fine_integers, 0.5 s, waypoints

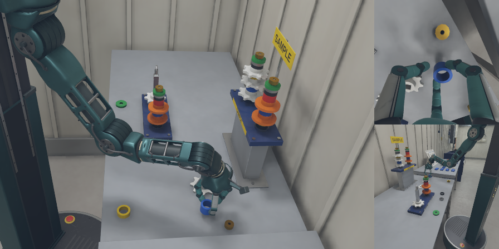R 598 63 52, -1 0 -100, -66 -76 0, 41, tips 0 -25 152, 26 15 154, -26 15 154. Base. Camera 728 -744 995, -22 75 -62, 93 35 9
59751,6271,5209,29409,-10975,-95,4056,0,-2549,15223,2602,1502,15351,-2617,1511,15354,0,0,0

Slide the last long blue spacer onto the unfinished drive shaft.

49419,20300,13747,30995,-4841,-104,2569,0,-2520,15202,1355,833,14874,-1355,833,14874,-2,0,0
